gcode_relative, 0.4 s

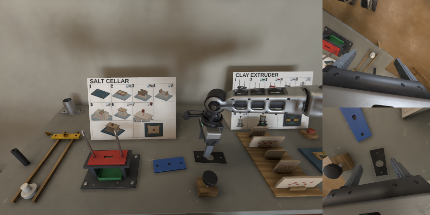R 383 -336 90, 0 0 -100, 90 -43 0, 80. L 381 299 280, 0 0 -100, 0 100 0, 110. Base. Head -24 36. Camera 120 -35 533, 74 -33 -58, -40 -92 0

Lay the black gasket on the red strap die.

T1 G91 G1 X-8.4 Y-31.8 Z-40.0 A0.2 B0.0 C-0.3 S80.2
